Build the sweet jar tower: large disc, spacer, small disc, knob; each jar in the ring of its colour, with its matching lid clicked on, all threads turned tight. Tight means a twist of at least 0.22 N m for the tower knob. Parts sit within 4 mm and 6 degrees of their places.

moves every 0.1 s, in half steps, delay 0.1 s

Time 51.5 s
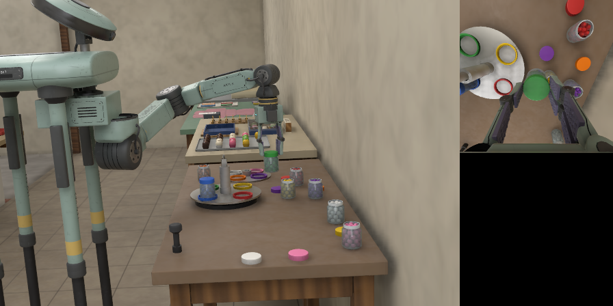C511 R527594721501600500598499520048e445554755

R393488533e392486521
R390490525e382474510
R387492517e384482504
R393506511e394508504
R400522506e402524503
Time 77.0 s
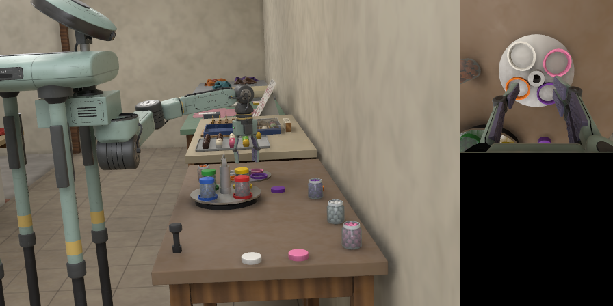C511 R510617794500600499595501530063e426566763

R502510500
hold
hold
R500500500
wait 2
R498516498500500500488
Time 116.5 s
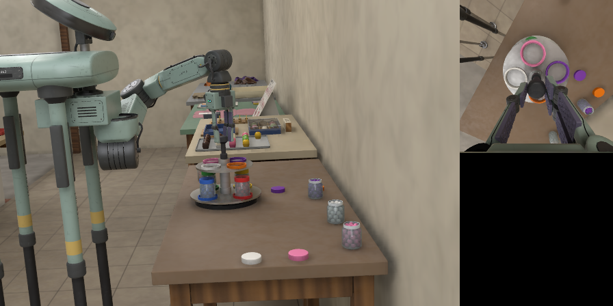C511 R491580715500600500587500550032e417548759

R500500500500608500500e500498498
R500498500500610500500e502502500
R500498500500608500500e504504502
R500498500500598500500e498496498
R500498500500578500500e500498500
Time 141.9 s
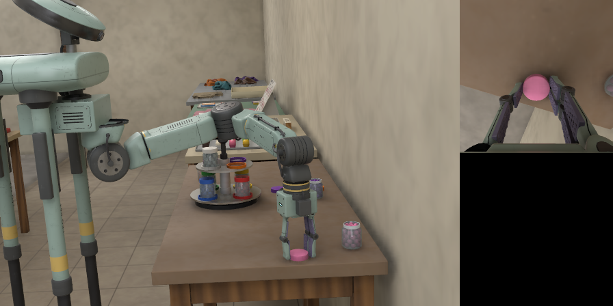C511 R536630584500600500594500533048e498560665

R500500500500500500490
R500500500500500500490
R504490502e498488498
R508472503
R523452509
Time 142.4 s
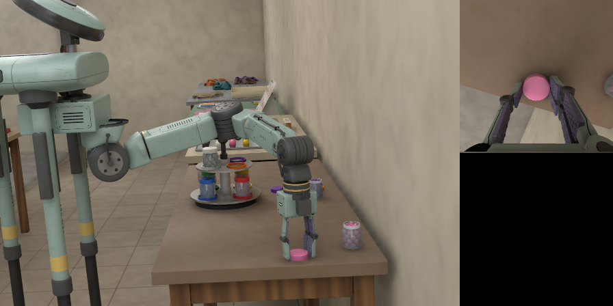C511 R536629584500600500594500533048e497559665

R548438518
R574432528e498480482
R586438532e499484476
R593444535502500498500e502488466
R593448535
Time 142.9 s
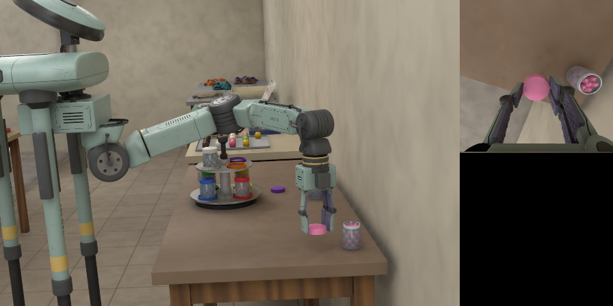C511 R551614589499600499594501533048e497555662

R586456532
R574472530
R553492520
R525510509
R508516501
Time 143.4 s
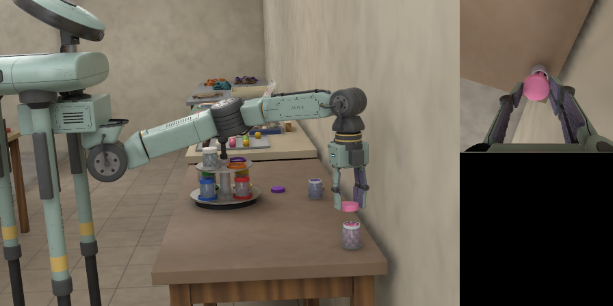C511 R571604597500600500594501533048e499556650

hold
hold
hold
hold
hold
R498520502
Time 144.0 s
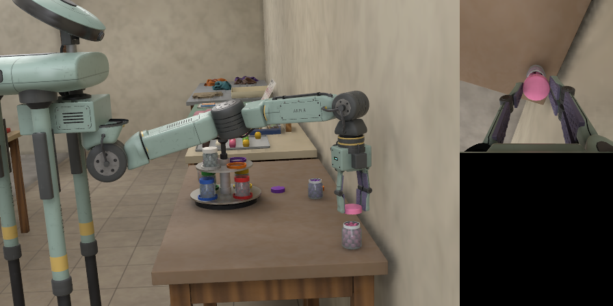C511 R572606597500600500594500533048e499557650

R498538502e502510514
R500548502
R500544500
R498538500
R500530500
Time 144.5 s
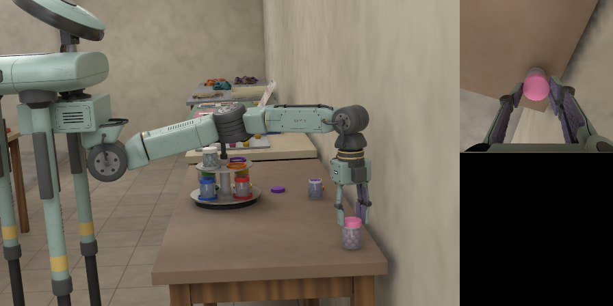C511 R571616598500600500594500533048e500560652

R500522500
R500518500
R500502500
R500482500
R500464500
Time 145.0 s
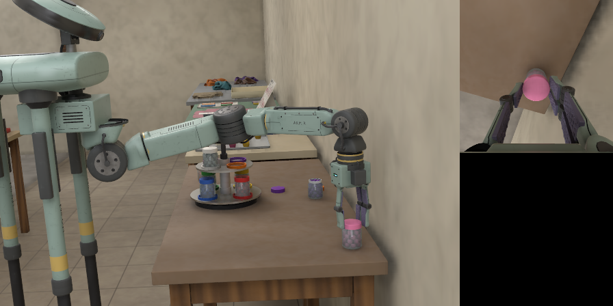C511 R571617598501600500594499533048e500561653

R500452500e495474489
R500470500
R500488500
hold
hold
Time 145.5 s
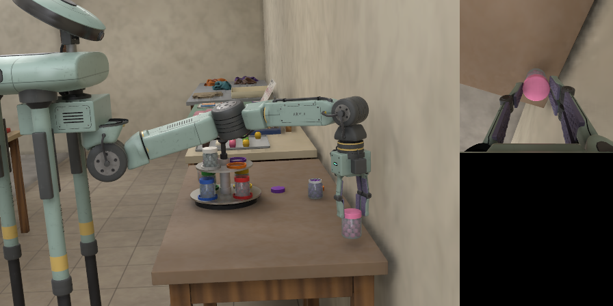C511 R571610598500600500594500533048e499558651

R500488500
R500478500
R500470500
R500472500
R500484500
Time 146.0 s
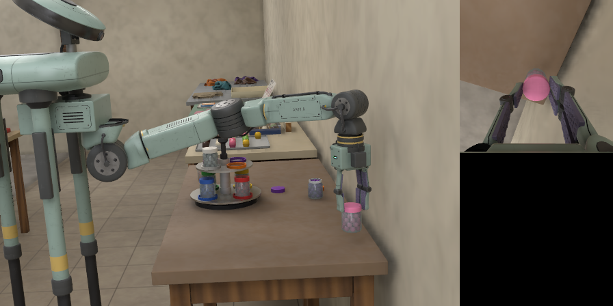C511 R571605598500600500594500533048e499556650

hold
hold
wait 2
B500503500
B499508500
B498513500
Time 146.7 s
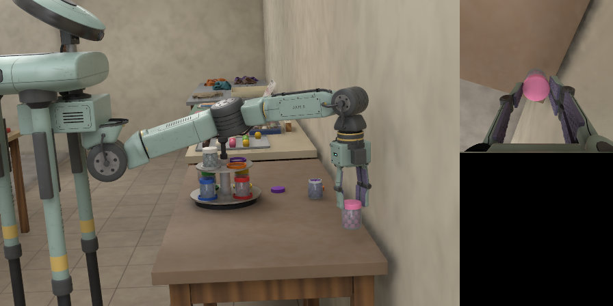C511 R571604598500600500594500533048e498555650

B497518501
B496523501
R500498500 B495527500
B495531500
B495535501
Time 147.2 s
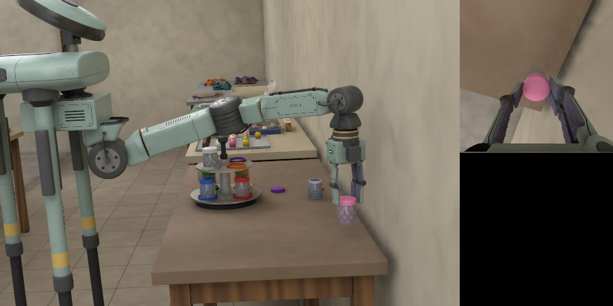C511 R570604608500600500594500533048e497555660

B494538501
B493541501
B493543501
B493543501
B493544501
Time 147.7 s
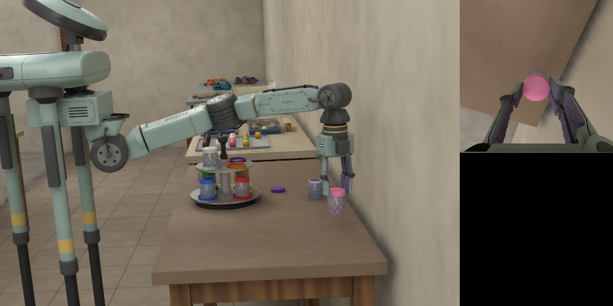C511 R567604629500600500594500533048e494555681

B493545501
B493544501
B493542501
B494540501
B494536500
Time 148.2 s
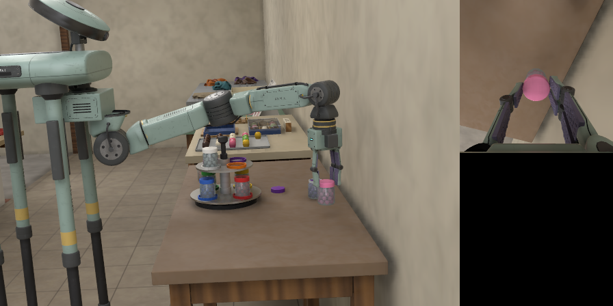C511 R564604653500600500594500534048e490555705

B495533500
B495529501
B496526501
B497522500
B498516500
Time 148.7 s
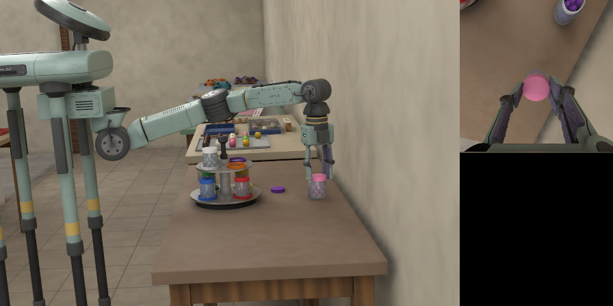C511 R561604671500600500594500534048e488555722

B498511500
B499505500
hold
hold
hold
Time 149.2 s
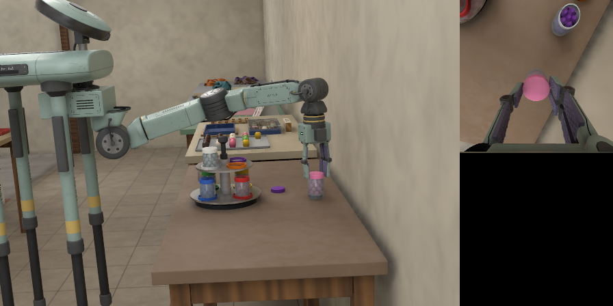C511 R560604676500600500594500534048e487555727

hold
hold
hold
R498492516
R494488539
R490480568
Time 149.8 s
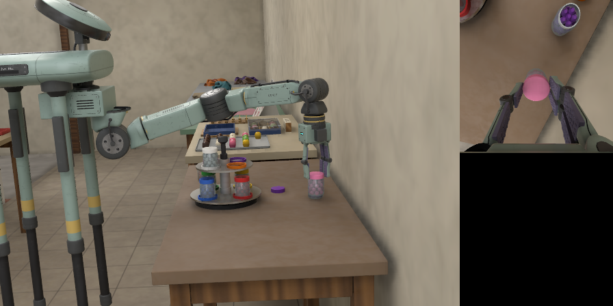C511 R560603677500600501594500534048e487555728

R484476588e481480581
R479472597e474476588
R473470600e468476586
R465468597e464476585
R459468595e457476584
